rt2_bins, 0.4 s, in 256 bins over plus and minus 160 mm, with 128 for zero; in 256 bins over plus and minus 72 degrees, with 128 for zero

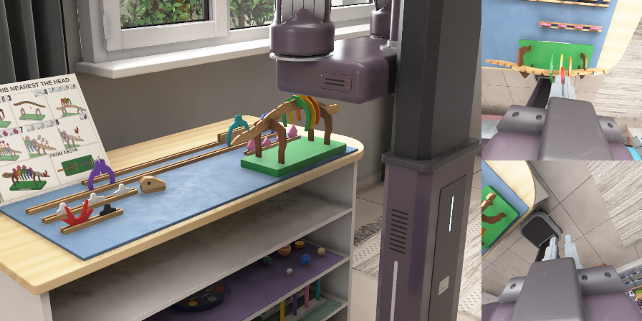R 144 -441 1008, 0 0 -100, -47 -88 0, 16. L 361 -163 1012, -1 2 -100, -12 -99 -2, 5. Base. Camera -695 1147 1280, 66 -68 -31, -72 -69 -2

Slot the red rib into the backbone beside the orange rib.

0 128 128 128 128 128 128 210 118 92 85 128 128 138 254 128 128 128
